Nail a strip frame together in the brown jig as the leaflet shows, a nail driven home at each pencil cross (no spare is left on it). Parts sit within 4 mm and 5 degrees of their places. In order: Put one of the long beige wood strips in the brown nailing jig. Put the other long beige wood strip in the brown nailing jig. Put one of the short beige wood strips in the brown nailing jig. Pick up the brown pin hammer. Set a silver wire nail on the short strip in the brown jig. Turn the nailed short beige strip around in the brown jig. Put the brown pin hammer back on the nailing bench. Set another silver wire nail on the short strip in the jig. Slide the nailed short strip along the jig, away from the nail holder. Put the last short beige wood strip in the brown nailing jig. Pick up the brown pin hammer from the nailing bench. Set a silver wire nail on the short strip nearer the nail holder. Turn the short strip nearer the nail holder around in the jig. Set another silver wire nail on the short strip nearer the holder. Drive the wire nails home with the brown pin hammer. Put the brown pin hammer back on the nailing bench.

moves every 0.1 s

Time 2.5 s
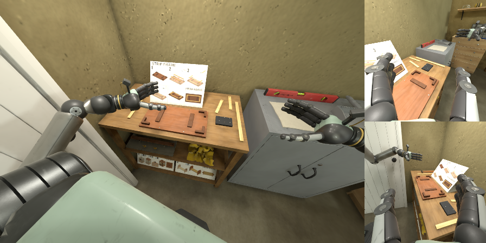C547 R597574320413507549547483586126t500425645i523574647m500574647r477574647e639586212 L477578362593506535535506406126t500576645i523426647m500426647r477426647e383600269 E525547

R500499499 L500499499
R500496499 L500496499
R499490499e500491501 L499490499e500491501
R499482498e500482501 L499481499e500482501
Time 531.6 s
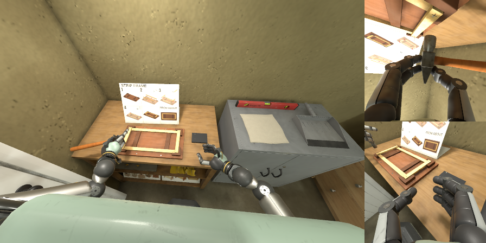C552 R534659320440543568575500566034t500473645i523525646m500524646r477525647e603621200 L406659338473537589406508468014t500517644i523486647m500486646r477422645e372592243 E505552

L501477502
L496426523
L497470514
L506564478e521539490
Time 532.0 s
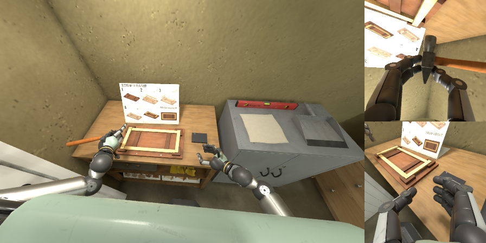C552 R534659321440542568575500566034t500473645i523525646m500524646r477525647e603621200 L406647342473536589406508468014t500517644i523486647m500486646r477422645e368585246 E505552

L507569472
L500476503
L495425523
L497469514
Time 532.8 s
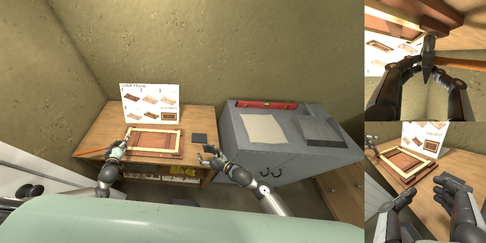C552 R534659321440542568575499566034t500473645i523525646m500524646r477525647e602621201 L407658338473536589405508468014t500517644i523485647m500486646r477422645e371592245 E505552

L498470513
L506564478e521540490
L507570472
L500475503
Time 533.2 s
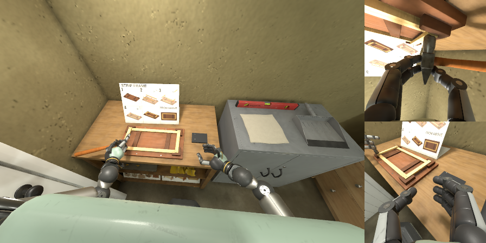C552 R534658321440542568575500566034t500473645i523525646m500524646r477525647e603621200 L407662337473534590406509468014t500517644i523485647m500486646r477422645e373595243 E505552

L495426524
L497471514
L506564479e521540490
L508570472
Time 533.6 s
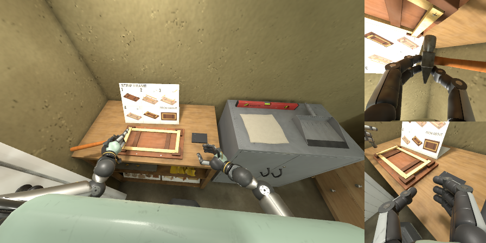C552 R534659320440543568575500566034t500473645i523525646m500524646r477525647e603621200 L407659338473537589406508468014t500517644i523486647m500486646r477422645e372592243 E505552

L500477502
L495426522
L497469513
L506564478e521539490
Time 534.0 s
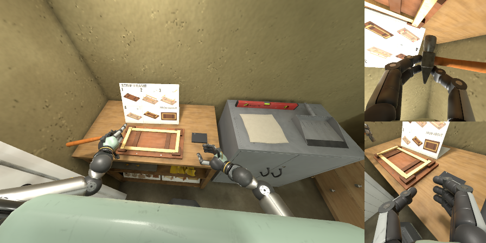C552 R534658321440542568575500566034t500473645i523525646m500524646r477525647e603621200 L406647342473536589406508468014t500517644i523486647m500486646r477422645e368585246 E505552

L507568473
L500475503
L496425523
L497470514
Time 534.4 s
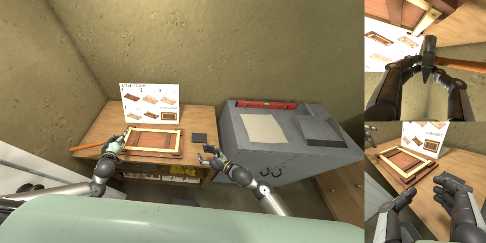C552 R534659321440542568575499566034t500473645i523525646m500524646r477525647e603621201 L406647342473536589406508468014t500517644i523486647m500486646r477422645e368585247 E505552

L506565479e522541490
L508570472e524545489
L500477502e495489504
L495426523e475450514
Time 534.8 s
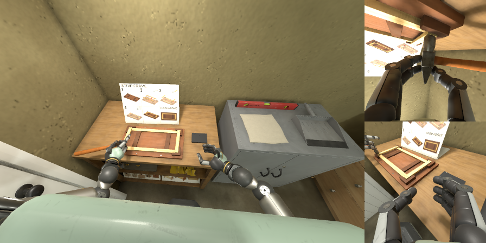C552 R534659321440542568575499566034t500473645i523525646m500524646r477525647e603621201 L407658338473536589405508468014t500517644i523486647m500486646r477422645e371592245 E505552

L497471513e492483506
L506564478e522541489
L508570472
L500478502
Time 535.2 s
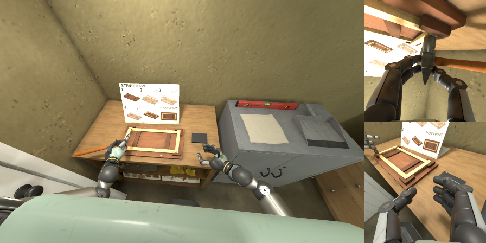C552 R534658321440542568575500566034t500473645i523525646m500524646r477525647e603621200 L407662337473534590406509468014t500517644i523486647m500486646r477422645e373595243 E505552

L495425523
L494428527
L500471510
hold
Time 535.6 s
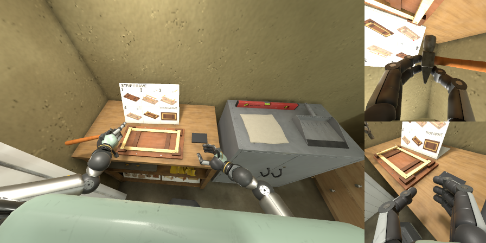C552 R534659320440543568575500566034t500473645i523525646m500524646r477525647e603621200 L406641344473537589406508468014t500517644i523486647m500486646r477422645e366580246 E505552

hold
hold
hold
L504550483
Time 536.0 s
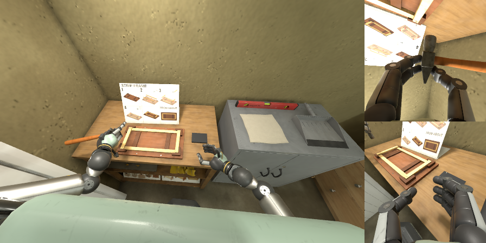C552 R534658321440542568575499566034t500473645i523525646m500524646r477525647e603621200 L405640344473536589406508468014t500517644i523486647m500486646r477422645e366580247 E505552

L508601466500501501500e530561484
L507561475500502501500
L498457511
L495427525
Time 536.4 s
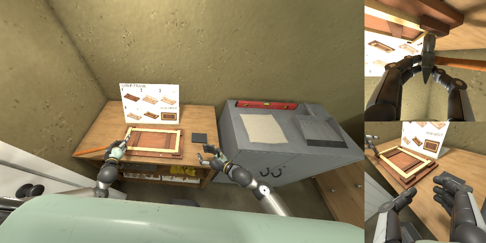C552 R534659321440542568575499566034t500473645i523525646m500524646r477525647e603621201 L406656339474536590405508470014t500517644i523485647m500486646r477422645e370590245 E505552

L499487507
L507576473e524547488
L507554477
L499458510
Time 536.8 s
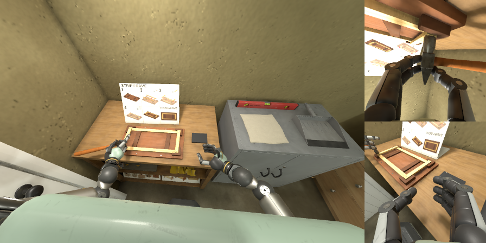C552 R534658321440542568575499566034t500473645i523525646m500524646r477525647e603621201 L407662337474534590405508470014t500517644i523486647m500486646r477422645e373594244 E505552

L495428525
L499487507
L507577473
L506552478e517533492
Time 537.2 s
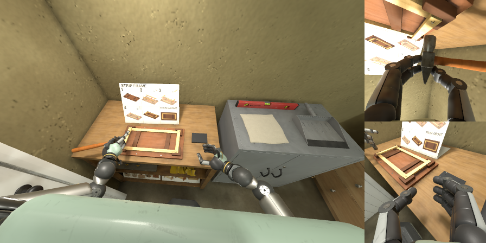C552 R534659320440543568575500566034t500473645i523525646m500524646r477525647e603621199 L407662337474536590405508470014t500517644i523486647m500486646r477422645e372593242 E505552

L498457509
L495427525
L499487507
L507577473
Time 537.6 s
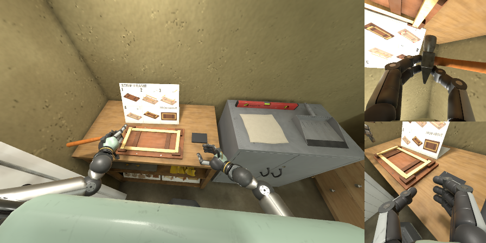C552 R534659321440542568575500566034t500473645i523525646m500524646r477525647e603621200 L406649342474536590405508470014t500517644i523486647m500486646r477422645e368585245 E505552

L506554477
L498457509e487474509
L495427525
L499489507
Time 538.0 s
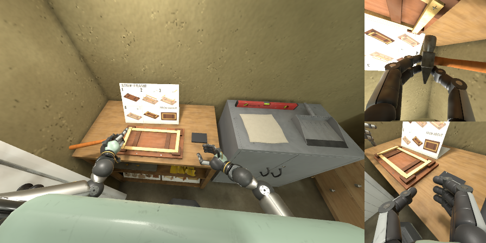C552 R534658321440542568575499566034t500473645i523525646m500524646r477525647e603621201 L406647342474536590405508470014t500517644i523485647m500486646r477422645e368584247 E505552

L507575474
L507554476
L498456509
L495427525
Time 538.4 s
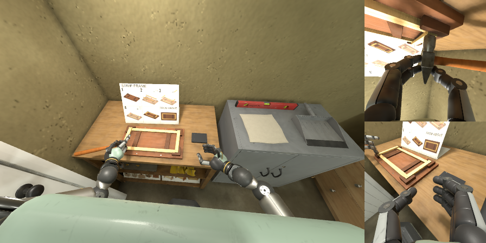C552 R534658321440542568575499566034t500473645i523525646m500524646r477525647e603621201 L407657339474536590405508470014t500517644i523485647m500486646r477422645e370590245 E505552

L499486508e495490506
L507577473e525547490
L506554477
L498456510
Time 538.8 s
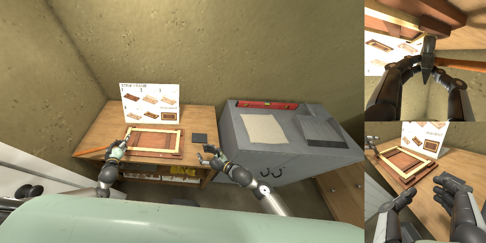C552 R534658321440542568575499566034t500473645i523525646m500524646r477525647e603621201 L407662337474534590405508470014t500518644i523485647m500486646r477422645e373594244 E505552

L495427525
L499488507
L507577473
L506554477
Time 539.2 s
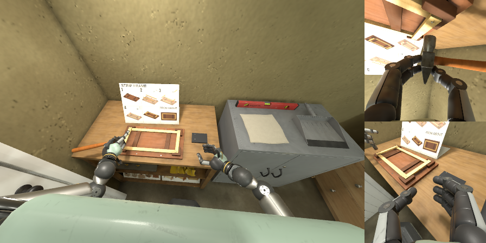C552 R534659320440543568575500566034t500473645i523525646m500524646r477525647e603621199 L407662337474537590405508470014t500517644i523486647m500486646r477422645e372593242 E505552

L498456509e486473508
L495427525e474448517
L499488507
L507576474
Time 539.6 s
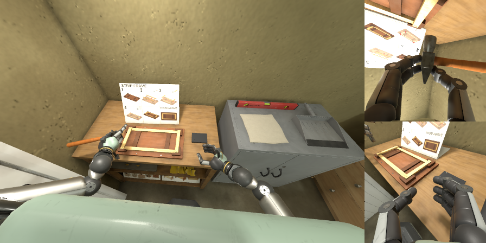C552 R534659321440542568575500566034t500473645i523525646m500524646r477525647e603621200 L406649342474536590405508470014t500517644i523486647m500486646r477422645e368585246 E505552

L507556476
L499459508
L494421526
L495437524
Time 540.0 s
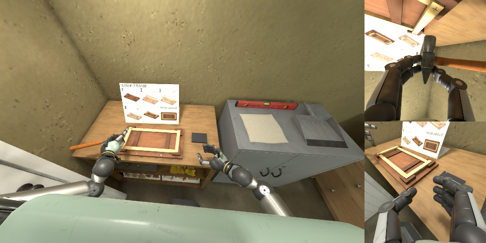C552 R534659321440542568575499566034t500473645i523525646m500524646r477525647e603621201 L406646343474536590405508470014t500518644i523485647m500486646r477422645e368584246 E505552

L500476507
L501495499
hold
L501499501
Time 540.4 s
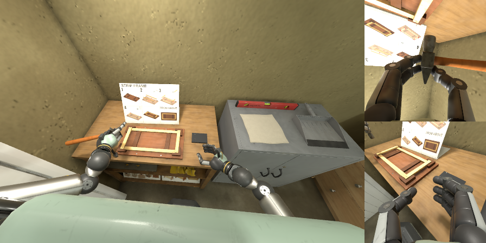C552 R534658321440542568575499566034t500473645i523525646m500524646r477525647e603621200 L405640344474536590405508470014t500518644i523485647m500486646r477422645e366580247 E505552

L502504511500499501500
L503508522500498501500e508516510
L505512530499497501500
L505513535499497501500
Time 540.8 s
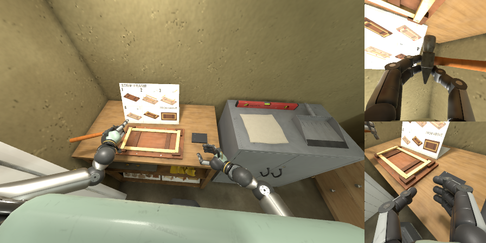C552 R534659321440542568575500566034t500473645i523525646m500524646r477525647e603621200 L406644353472536589406507467014t500518644i523485647m500486646r477422645e369586250 E505552

L505514535499497501500
L505513535500497501500
L505514534500497501500
L505514531499498501500
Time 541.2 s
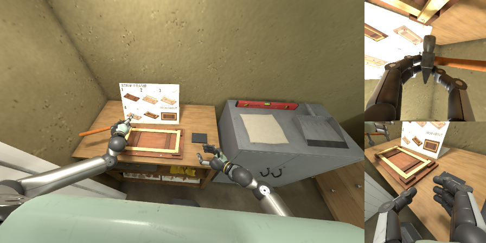C552 R534659320440542568575499566034t500473645i523525646m500524646r477525647e603621200 L408651369467536587407506462014t500518644i523485647m500486646r477422645e378598257 E505552

L504514520499499501500
L503514509500499501500
L502511501
L502507498
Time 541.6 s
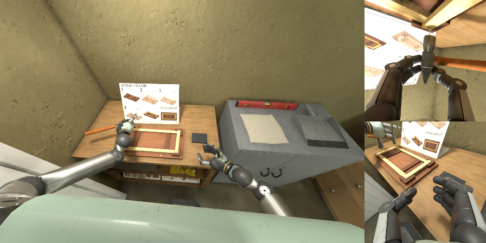C552 R534659320440542568575500566034t500473645i523525646m500524646r477525647e603621200 L409657375465536586408505461014t500518644i523485647m500486646r477422645e383604260 E505552

hold
hold
L500502498
hold
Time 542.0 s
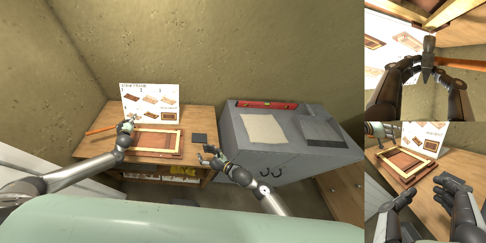C552 R534659321440542568575500566034t500473645i523525646m500524646r477525647e603621200 L409658375465536587408505461014t500518644i523485647m500486646r477422645e383604260 E505552

L500498499
L499486502
L497472506501500501500
L495458510503500501500
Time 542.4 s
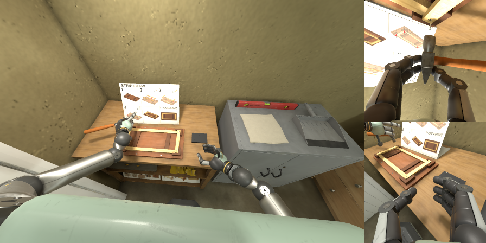C552 R534659320440542568575500566034t500473645i523525646m500524646r477525647e603621200 L408652376465536587408505461014t500518644i523485647m500486646r477422645e382601260 E505552

L496454511e487480505
L496461508502500501500e489482505
L497472506
L500487502
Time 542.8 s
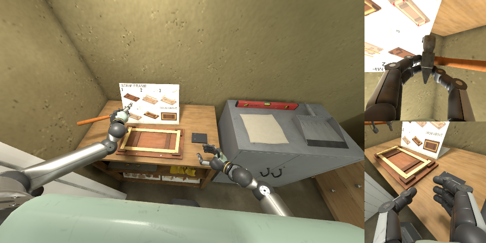C552 R534659320440542568575500566034t500473645i523525646m500524646r477525647e603621200 L406637380465533588408505461014t500518644i523485647m500486646r477422645e377595262 E505552

hold
hold
L507559479
L513607463
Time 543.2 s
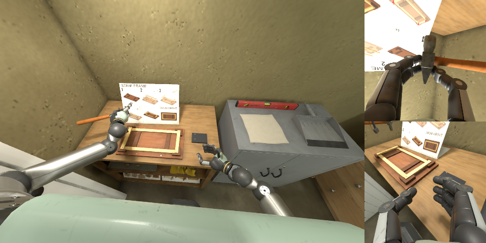C552 R534659320440542568575499566034t500473645i523525646m500524646r477525647e603621200 L407645378465533588408506461014t500517644i523485647m500486646r477422645e380599261 E505552

L506535485
L493430520e477468509
L495466513e487483506
L508565479e521528493
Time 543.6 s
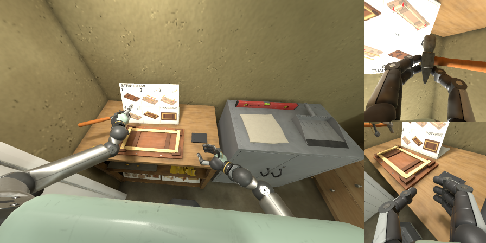C552 R534659321440542568575500566034t500473645i523525646m500524646r477525647e603621200 L407644379465532588408506461014t500517644i523486647m500486646r477422645e380598262 E505552

L508549480e515521494
L495440515e482474506
L494451516e483477506
L505545485e515520495
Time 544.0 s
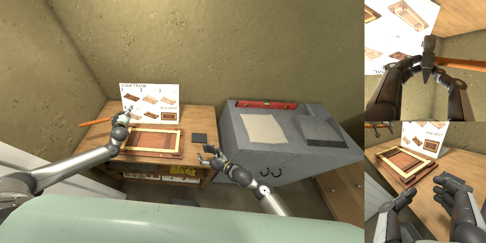C552 R534659321440542568575500566034t500473645i523525646m500524646r477525647e603621200 L406643379465532588408505461014t500518644i523486647m500486646r477422645e379598262 E505552

L509562477
L498462508
L494440518
L502521493
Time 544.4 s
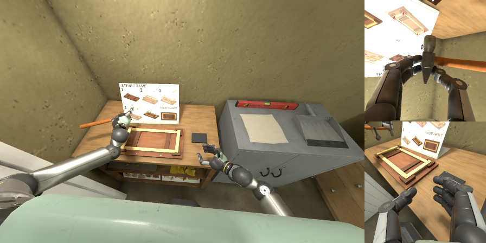C552 R534659321440542568575500566034t500473645i523525646m500524646r477525647e603621200 L407644378465532588408505461014t500518644i523486647m500486646r477422645e379598261 E505552

L509569475
L500485501e495492503
L493432520e476466510
L498495503501500500500e499497502
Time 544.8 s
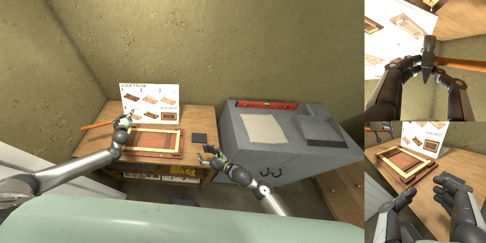C552 R534659321440542568575500566034t500473645i523525646m500524646r477525647e603621200 L407644378465532588408505461014t500518644i523486647m500486646r477422645e379598262 E505552

L510576474e525534491
L504515491e505508498
L493428520e476466508
L495469512e490486504
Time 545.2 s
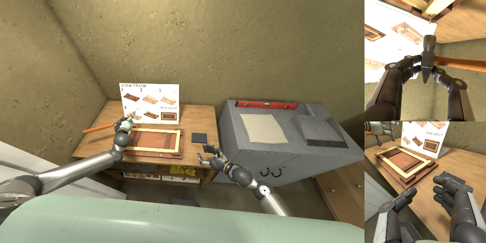C552 R534659321440542568575500566034t500473645i523525646m500524646r477525647e602621201 L407646378465532588408506461014t500517644i523485647m500486646r477422645e380599262 E505552

L507565478e522529493
L508549480e515522494
L494436517e481472507
L494449518
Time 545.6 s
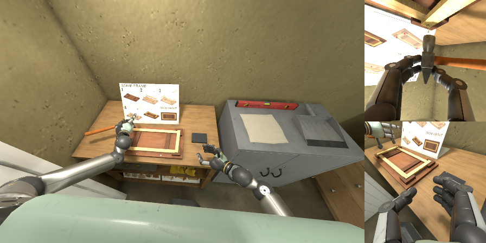C552 R534659321440542568575500566034t500473645i523525646m500524646r477525647e602621201 L408649377465533588408505462014t500518644i523485647m500487646r477422645e380600261 E505552

L504539487
L509568474
L498471505
L494432521
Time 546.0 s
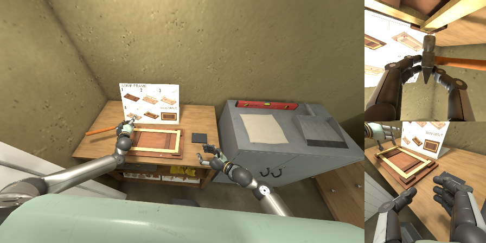C552 R534659321440542568575499566034t500473645i523525646m500524646r477525647e602621200 L408654375465533588408505462014t500518644i523485647m500487646r477422645e382603260 E505552

L499498502e499499503
L509576473e524532494
L504519490e506508498
L493428520e477466508
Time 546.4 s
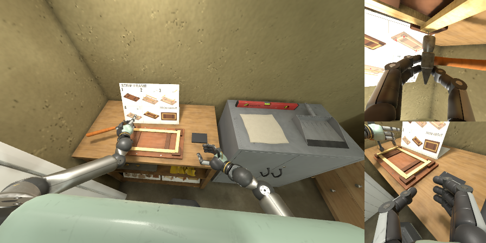C552 R534658321440542568575499566034t500473645i523525646m500524646r477525647e602621200 L409657374465533588408505462014t500517644i523485647m500486646r477422645e383604260 E505552

L494464514
L507562480
L509554478
L496449512e484477506
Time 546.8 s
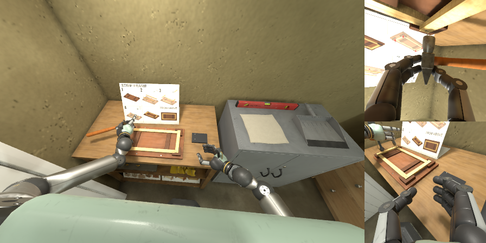C552 R534659321440542568575500566034t500473645i523525646m500524646r477525647e603621200 L409659373465532588408506461014t500518644i523485647m500487646r477422645e384605260 E505552

L491418526
L494446518
L500487502
hold
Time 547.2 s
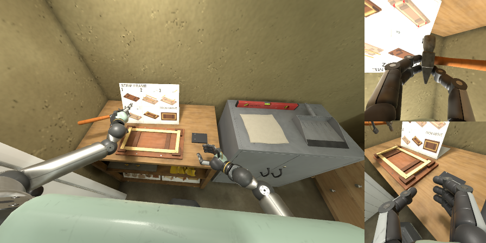C552 R534659320440542568575500566034t500473645i523525646m500524646r477525647e603621199 L406638380465533588408505461014t500518644i523486647m500487646r477422645e377595262 E505552

hold
hold
hold
hold
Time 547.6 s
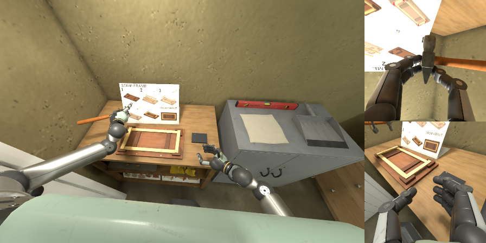C552 R534659320440542568575499566034t500473645i523525646m500524646r477525647e603621200 L406638380465533588408505461014t500518644i523486647m500487646r477422645e377595262 E505552

L500497499
hold
hold
L502507496
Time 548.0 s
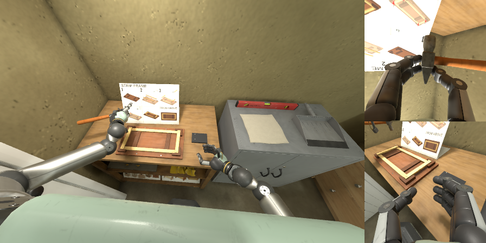C552 R534659320440542568575500566034t500473645i523525646m500524646r477525647e603621200 L406637380465533588408506461014t500518644i523486647m500487646r477422645e377594262 E505552

L507553482501499501500
L513599466502497501500
L508545482
L495439517e483476510
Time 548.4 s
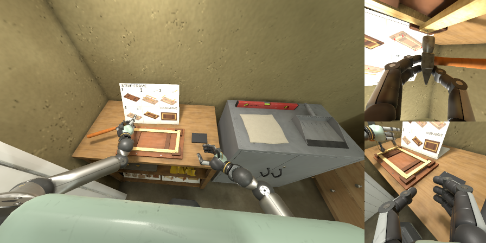C552 R534659321440542568575499566034t500473645i523525646m500524646r477525647e602621201 L409659373463530588409506459014t500518644i523485647m500487646r477422645e386607260 E505552

L492444520e480474510
L502532490e511513498
L510572473e525532492
L501486500e497496502
